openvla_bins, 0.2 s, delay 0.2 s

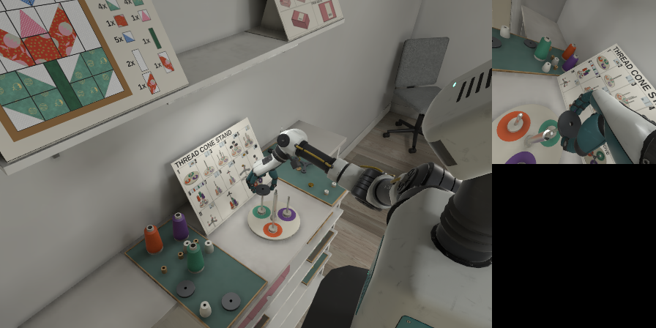R 61 89 1204, -1 79 61, -99 6 -10, 51, tips 15 13 124, 24 79 125, 7 79 125, -10 43 56, -22 42 51. Base. Camera 941, 1 -80 -61

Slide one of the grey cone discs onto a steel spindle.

128 128 128 128 128 128 97 128 128 128 128 128 128 128 128 128 128 128 128 128 128 128 128 128 128
